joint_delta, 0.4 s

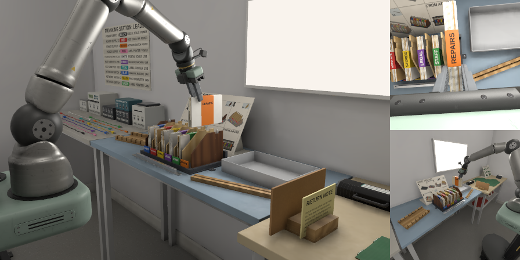R joints -2 25 17 89 -17 46 24, 642 137 1090, 38 1 -93, 4 -100 1, 23. Torso joints 526. Base. Camera -140 -875 1238, 59 78 -21, 80 -61 0

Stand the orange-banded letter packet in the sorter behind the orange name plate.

R461546467568460389560477
